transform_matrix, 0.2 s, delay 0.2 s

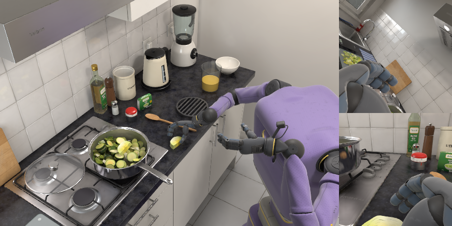R 552 -295 945, 55 35 -76, 62 -78 9, 57, tips 17 4 106, 26 76 107, 7 76 107. L 450 141 1335, 38 -92 -7, -92 -38 7, 83, tips 17 11 104, 26 -92 107, 7 -92 107. Camera 849 1027 2173, -15 -77 -62, -98 20 -1
right matrix: 0.558 0.622 0.549 0.552 0.524 -0.777 0.348 -0.295 0.643 0.094 -0.760 0.945; gripper: 0.057; thumb: 0.017 0.004 0.106; index: 0.026 0.076 0.107; middle: 0.007 0.076 0.107
left matrix: 0.091 -0.921 0.379 0.450 -0.041 -0.384 -0.923 0.141 0.995 0.069 -0.073 1.335; gripper: 0.083; thumb: 0.017 0.011 0.104; index: 0.026 -0.092 0.107; middle: 0.007 -0.092 0.107

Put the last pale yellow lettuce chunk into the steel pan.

right matrix: 0.558 0.621 0.550 0.557 0.523 -0.778 0.347 -0.292 0.644 0.094 -0.759 0.933; gripper: 0.042; thumb: 0.017 0.011 0.106; index: 0.026 0.067 0.107; middle: 0.007 0.067 0.107
left matrix: 0.091 -0.921 0.379 0.450 -0.041 -0.384 -0.923 0.141 0.995 0.068 -0.073 1.335
